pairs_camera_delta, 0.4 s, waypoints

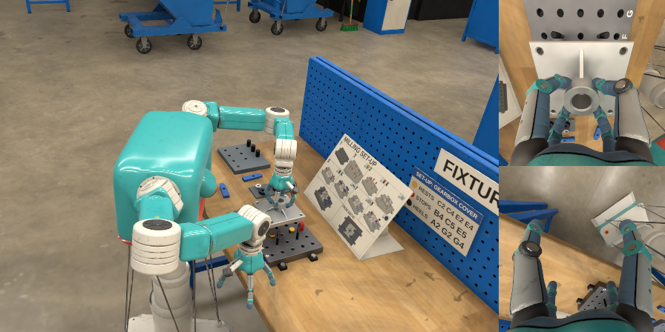R -8 319 1218, -7 85 53, -12 -53 84, 126, tips 0 -73 123, 72 0 123, 0 72 123, -72 0 123. L 104 129 1576, -6 86 51, -34 47 -82, 41, tips 0 28 123, 29 0 123, 0 -26 122, -26 0 122. Base. Camera 1079, 6 -85 -53

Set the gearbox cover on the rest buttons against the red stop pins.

R: position x=-1 y=+1 z=+0 rotation rx=+0.1 ry=+0.5 rz=-0.3 thumb thumb_x=+0 thumb_y=+0 thumb_z=+0 index index_x=+0 index_y=+0 index_z=+0 middle middle_x=+0 middle_y=+0 middle_z=+0 | L: position x=-2 y=+31 z=+20 rotation rx=+1.1 ry=+0.0 rz=+0.2 grip=-15 thumb thumb_x=+0 thumb_y=-24 thumb_z=-12 index index_x=-35 index_y=+3 index_z=-20 middle middle_x=+4 middle_y=+29 middle_z=-15 ring ring_x=+28 ring_y=+3 ring_z=-15 | base forward=+0 left=+0 turn_left=+0.1
